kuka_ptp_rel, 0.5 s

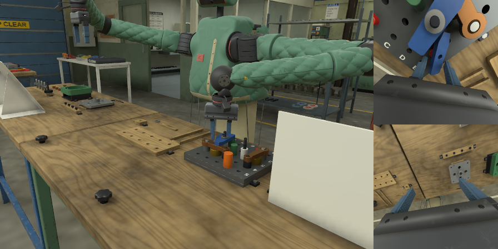R joints 106 48 -85 104 -75 104 -122, 737 -229 362, 0 0 -100, 0 -100 0, 110. L joints 77 87 -87 128 83 -83 80, 537 482 43, 0 0 -100, 63 -78 0, 42. Torso joints 666. Base. Camera 1212 1095 382, -61 -73 -31, -77 64 1

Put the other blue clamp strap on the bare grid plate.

L: PTP_REL {A1 -0.11, A2 -0.06, A3 -0.05, A4 0.00, A5 -0.02, A6 0.07, A7 0.05}
L: GRIP(40.2)
